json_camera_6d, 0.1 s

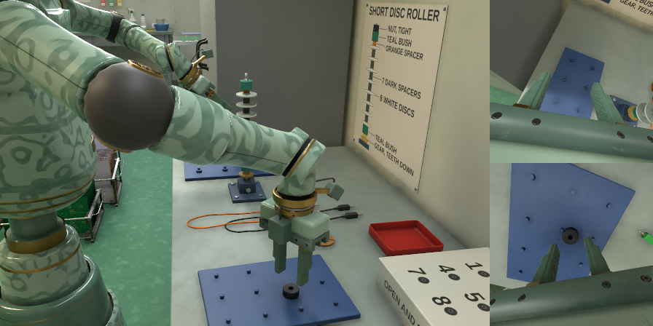R 80 185 724, 0 93 36, 70 26 -67, 39. L -63 -172 1262, 69 56 47, 32 34 -88, 63. Base. Camera 501, 0 -93 -37
{"right": {"position": [0.080, 0.185, 0.724], "rotation": [0.715, -0.252, 0.652, 0.700, 0.256, -0.667], "gripper": 0.039}, "left": {"position": [-0.063, -0.172, 1.262], "rotation": [0.652, -0.756, -0.057, 0.322, 0.344, -0.882], "gripper": 0.063}, "base": [0.000, 0.000, 0.000]}

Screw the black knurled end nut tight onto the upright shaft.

{"right": {"position": [0.080, 0.189, 0.727], "rotation": [0.715, -0.253, 0.652, 0.699, 0.255, -0.668], "gripper": 0.039}, "left": {"position": [-0.063, -0.172, 1.262], "rotation": [0.653, -0.756, -0.057, 0.322, 0.344, -0.882], "gripper": 0.063}, "base": [0.000, 0.000, 0.000]}
